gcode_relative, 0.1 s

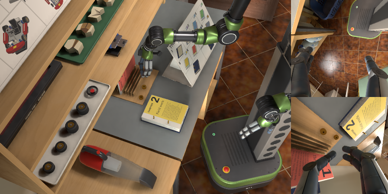R 584 -223 149, 30 48 -83, -31 87 39, 15, tips 0 -17 146, 12 15 146, -12 15 146. L 137 222 118, 28 1 -96, -96 -3 -28, 126, tips 0 75 145, 12 -74 147, -12 -74 147. Base. Camera 670 798 1485, -4 -55 -84, -98 19 -8

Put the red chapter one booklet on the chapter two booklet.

T1 G91 G1 X5.1 Y-14.3 Z6.0 A-2.3 B-1.2 C4.8 S14.4
T2 G91 G1 X0.2 Y-0.3 Z0.1
